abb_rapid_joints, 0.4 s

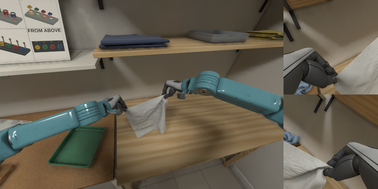R joints 70 66 -61 124 51 -58 54, 519 -229 301, 23 19 -96, 95 16 26, 0, tips 17 43 125, 22 51 126, 7 46 124. L joints 75 32 -79 115 27 -62 91, 518 -4 253, 17 -47 -87, -97 9 -23, 0, tips 12 -41 124, 21 -45 124, 4 -47 125. Torso joints 324. Base. Head -12 38. Camera 147 -18 632, 77 -16 -62, -21 -98 0
T_ROB_R: MoveAbsJ [70.5,66.1,-60.7,124.1,50.9,-58.5,53.8], vmax, fine, tool0;
T_ROB_R: g_MoveTo 0.0;
T_ROB_R: Set_thumb [17.5,42.5,124.5];
T_ROB_R: Set_index [22.3,51.3,126.0];
T_ROB_R: Set_middle [7.2,45.9,124.2];
T_ROB_L: MoveAbsJ [74.5,32.4,-79.1,115.4,26.7,-61.8,90.9], vmax, fine, tool0;
T_ROB_L: g_MoveTo 0.0;
T_ROB_L: Set_thumb [12.1,-40.8,124.2];
T_ROB_L: Set_index [21.0,-45.5,124.0];
T_ROB_L: Set_middle [4.0,-46.9,124.9];
Set_torso [323.7];
Set_base [0.0,0.0,0.0];
Set_head [-12.0,38.1];

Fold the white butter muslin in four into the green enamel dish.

T_ROB_R: MoveAbsJ [73.0,64.5,-60.3,124.1,51.7,-62.5,52.2], vmax, fine, tool0;
T_ROB_R: g_MoveTo 0.6;
T_ROB_R: Set_thumb [18.6,72.2,109.7];
T_ROB_R: Set_index [18.2,28.5,114.7];
T_ROB_R: Set_middle [5.4,38.5,119.7];
T_ROB_L: MoveAbsJ [73.9,32.9,-78.4,115.1,26.9,-60.2,91.3], vmax, fine, tool0;
T_ROB_L: Set_thumb [18.9,-71.0,109.5];
T_ROB_L: Set_index [18.5,-28.3,115.2];
T_ROB_L: Set_middle [5.1,-36.8,119.1];
Set_head [-12.1,38.1];
